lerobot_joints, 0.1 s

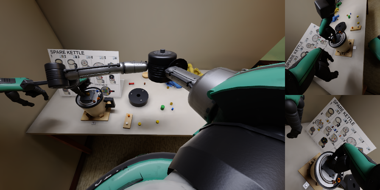R joints 77 14 -84 89 37 -91 88, 528 32 170, 1 -2 -100, 97 -25 1, 4, tips 13 32 125, 16 57 126, 7 45 70, -10 41 62, -22 40 56. L joints 68 46 -58 76 100 -77 -58, 545 202 198, 1 0 -100, -16 99 0, 22, tips 15 -21 124, 15 -73 125, 6 -43 74, -10 -40 66, -21 -39 60. Torso joints 317. Base. Head -32 48. Camera 91 -42 567, 52 -35 -77, -53 -85 3
{"right_j1.pos": 77.4, "right_j2.pos": 13.7, "right_j3.pos": -84.3, "right_j4.pos": 89.3, "right_j5.pos": 36.7, "right_j6.pos": -91.3, "right_j7.pos": 87.5, "right_grip.pos": 4, "right_thumb_x.pos": 13.2, "right_thumb_y.pos": 32.1, "right_thumb_z.pos": 124.7, "right_index_x.pos": 15.9, "right_index_y.pos": 57.0, "right_index_z.pos": 125.6, "right_middle_x.pos": 6.9, "right_middle_y.pos": 45.2, "right_middle_z.pos": 69.6, "right_ring_x.pos": -9.6, "right_ring_y.pos": 41.5, "right_ring_z.pos": 62.3, "right_little_x.pos": -21.8, "right_little_y.pos": 40.5, "right_little_z.pos": 55.9, "left_j1.pos": 67.6, "left_j2.pos": 46.0, "left_j3.pos": -57.8, "left_j4.pos": 76.3, "left_j5.pos": 100.5, "left_j6.pos": -77.5, "left_j7.pos": -58.2, "left_grip.pos": 23, "left_thumb_x.pos": 14.8, "left_thumb_y.pos": -20.8, "left_thumb_z.pos": 124.1, "left_index_x.pos": 15.5, "left_index_y.pos": -72.5, "left_index_z.pos": 125.2, "left_middle_x.pos": 6.1, "left_middle_y.pos": -43.1, "left_middle_z.pos": 74.3, "left_ring_x.pos": -9.7, "left_ring_y.pos": -40.1, "left_ring_z.pos": 66.0, "left_little_x.pos": -21.1, "left_little_y.pos": -39.1, "left_little_z.pos": 59.8, "t1.pos": 316.6, "forward.pos": 0.0, "left.pos": 0.0, "turn_left.pos": 0.0, "pan.pos": -32.0, "tilt.pos": 48.0}

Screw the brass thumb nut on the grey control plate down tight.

{"right_j1.pos": 77.4, "right_j2.pos": 13.6, "right_j3.pos": -84.3, "right_j4.pos": 89.2, "right_j5.pos": 36.6, "right_j6.pos": -91.3, "right_j7.pos": 87.6, "right_grip.pos": 12, "right_thumb_x.pos": 16.5, "right_thumb_y.pos": 27.7, "right_thumb_z.pos": 124.7, "right_index_x.pos": 14.9, "right_index_y.pos": 63.0, "right_index_z.pos": 125.6, "right_middle_x.pos": 6.9, "right_middle_y.pos": 45.2, "right_middle_z.pos": 69.6, "right_ring_x.pos": -9.6, "right_ring_y.pos": 41.5, "right_ring_z.pos": 61.5, "right_little_x.pos": -21.6, "right_little_y.pos": 40.5, "right_little_z.pos": 56.0, "left_j1.pos": 67.6, "left_j2.pos": 46.0, "left_j3.pos": -57.8, "left_j4.pos": 76.3, "left_j5.pos": 100.5, "left_j6.pos": -77.5, "left_j7.pos": -58.3, "left_grip.pos": 23, "left_thumb_x.pos": 14.6, "left_thumb_y.pos": -20.9, "left_thumb_z.pos": 124.1, "left_index_x.pos": 15.4, "left_index_y.pos": -71.4, "left_index_z.pos": 125.6, "left_middle_x.pos": 6.1, "left_middle_y.pos": -43.3, "left_middle_z.pos": 74.2, "left_ring_x.pos": -9.8, "left_ring_y.pos": -40.1, "left_ring_z.pos": 65.1, "left_little_x.pos": -21.5, "left_little_y.pos": -39.7, "left_little_z.pos": 59.3, "t1.pos": 316.6, "forward.pos": 0.1, "left.pos": 0.1, "turn_left.pos": 0.0, "pan.pos": -32.0, "tilt.pos": 48.0}
